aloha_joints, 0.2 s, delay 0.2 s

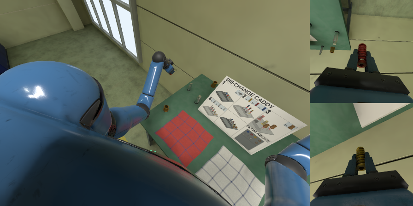R joints 24 48 77 -2 -93 8, 712 -512 265, 48 -26 -84, 54 84 5, 24. L joints 13 29 96 15 -89 -31, 695 296 190, 61 -12 -78, 35 93 13, 24. Torso joints 668. Base. Camera 89 38 760, 45 30 -84, 55 -83 0
[0.223, 0.509, 1.674, 0.259, -1.554, -0.547, 0.26, 0.426, 0.845, 1.343, -0.039, -1.616, 0.142, 0.25, 0.668, 0.000, 0.000, 0.000]

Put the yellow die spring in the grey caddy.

[0.223, 0.508, 1.676, 0.259, -1.555, -0.547, 0.00, 0.571, 0.810, 1.318, -0.026, -1.623, 0.103, 0.01, 0.668, 0.000, 0.000, 0.000]
